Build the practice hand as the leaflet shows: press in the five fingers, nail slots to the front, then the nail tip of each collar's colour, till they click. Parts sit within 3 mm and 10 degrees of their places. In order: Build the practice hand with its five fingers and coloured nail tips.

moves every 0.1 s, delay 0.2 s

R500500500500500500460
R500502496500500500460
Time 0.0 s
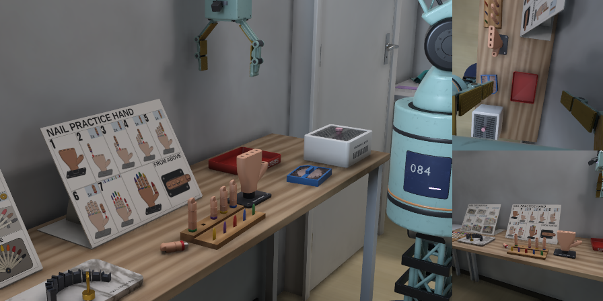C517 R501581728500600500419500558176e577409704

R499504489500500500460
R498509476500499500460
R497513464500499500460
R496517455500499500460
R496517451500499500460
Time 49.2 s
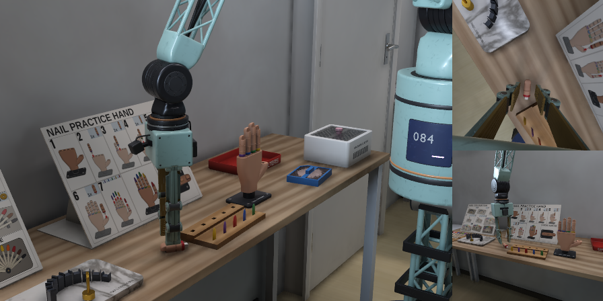C517 R468645580500600500469500595044e523460610

R498496500507500482500
R498495500508499480500
R498494500508499479500
R499495500508499479500
R499496500507499480500
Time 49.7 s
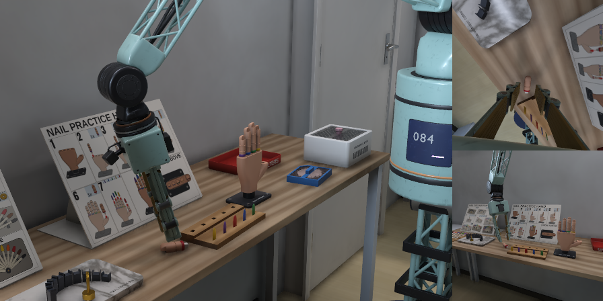C517 R467642580528595512467497594044e517474608

R499498500505499482500
R499498500504499484500
R500501501504499485500
R501507500503499487500
R501512501502499490500
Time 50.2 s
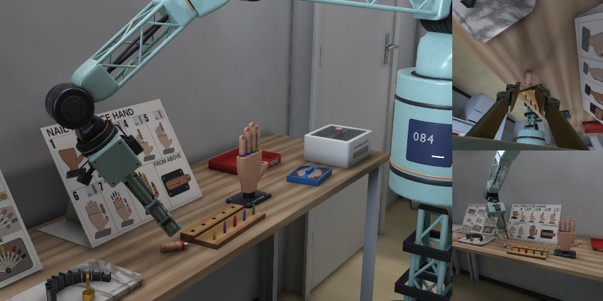C517 R466639579555580522464499593044e509506607

R502512501
R502510501
R501505500501500499500
hold
hold
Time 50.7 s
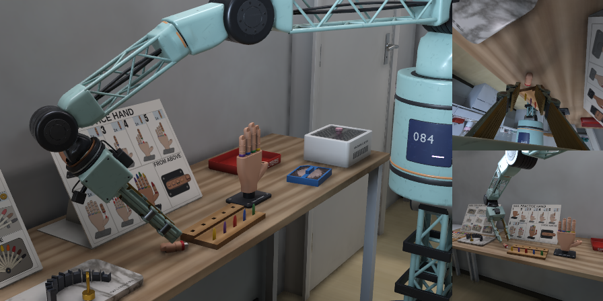C517 R466644579563573525463500593044e507529607

hold
hold
R501504500
R501507500500501500500
R501511500
R501513501500501500500
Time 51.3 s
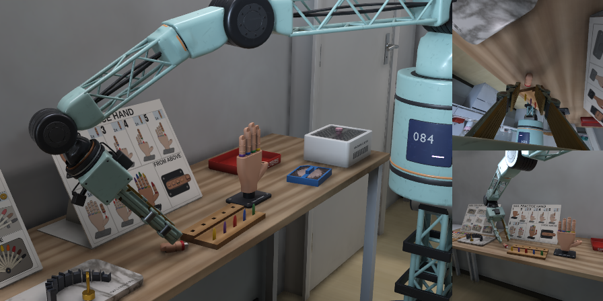C517 R466645579563573525463500593044e507531607

R501513501
R500509500
R500505499
R500503500
hold
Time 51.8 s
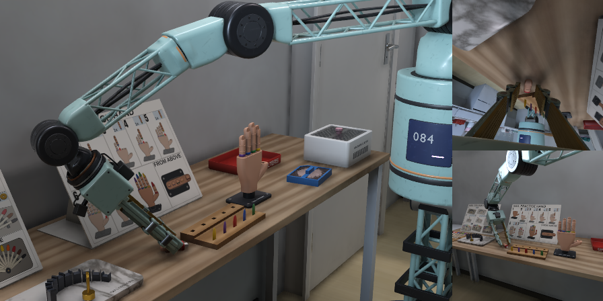C517 R467650580564573524464500593044e507537607

R500501500500500500460
R500500500500500500460
R500500500500500500460
R500500500500500500460
R500501500500500500470
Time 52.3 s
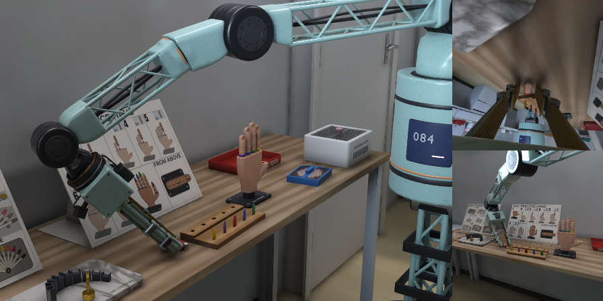C517 R467651579564573524464500593042e507537607

hold
hold
hold
R500496500
R500491500
R500483500498502501500
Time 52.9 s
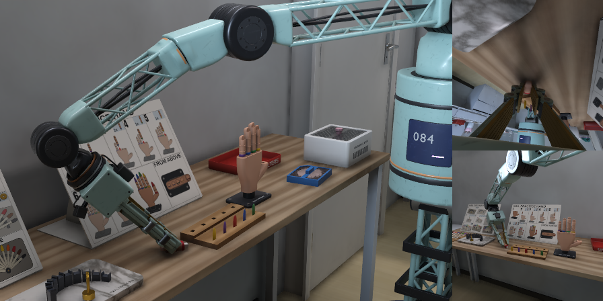C517 R467651579564573524464500593020e507538607

R500478499495504502500
R499476500491507504500
R499478499489511505500
R499480500488514506500
R501482501487516508500
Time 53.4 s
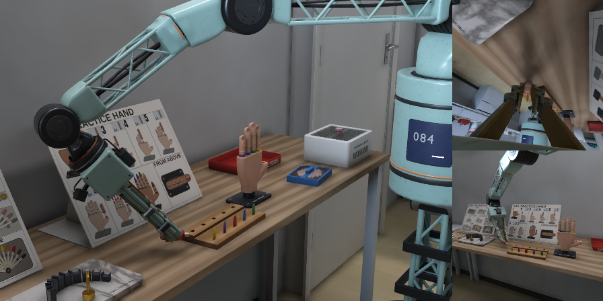C517 R467643579563576517469505595020e506520610

R502484504488518509500
R505488508490520510500
R508492511492522510500
R511495514495523511500
R513496517498523512500
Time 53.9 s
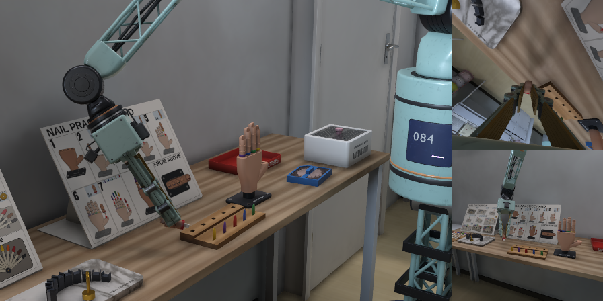C517 R468635580552584484496522598020e506484625

R515498519501523513500
R516498520506522514500
R517498520510520515500
R517499520514517516500
R517499519517515516500
